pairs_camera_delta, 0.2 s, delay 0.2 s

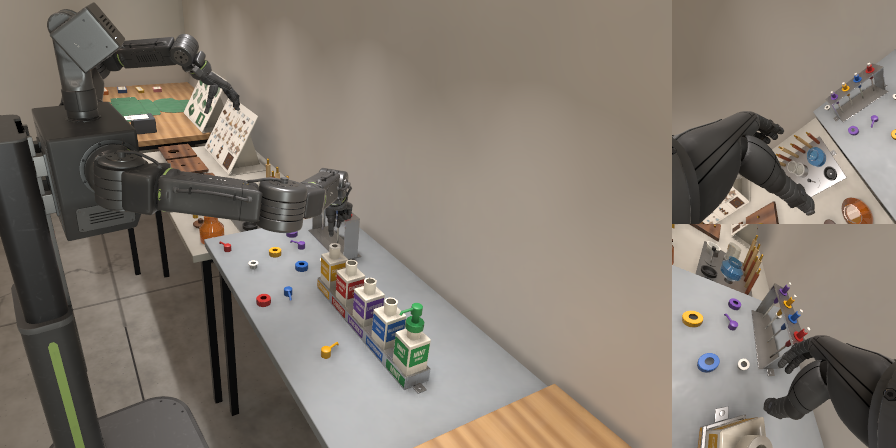R -6 11 1429, -4 89 45, 22 -43 87, 43, tips 13 12 104, 20 67 105, 5 67 105, -8 34 55, -18 33 50. L -351 -355 1573, -4 89 45, -84 22 -50, 81, tips 13 10 103, 18 -89 104, 3 -90 105, -11 -90 102, -24 -88 86. Base. Camera 829, 4 -89 -45

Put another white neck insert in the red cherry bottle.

R: position x=-24 y=+33 z=+93 rotation rx=-0.1 ry=+10.7 rz=+5.4 grip=-1 thumb thumb_x=+0 thumb_y=+1 thumb_z=+0 index index_x=+0 index_y=+0 index_z=+0 middle middle_x=+0 middle_y=+0 middle_z=+0 ring ring_x=+0 ring_y=+1 ring_z=+0 little little_x=+0 little_y=+0 little_z=+0 | L: position x=+0 y=+0 z=+1 | base forward=+0 left=+0 turn_left=+0.0
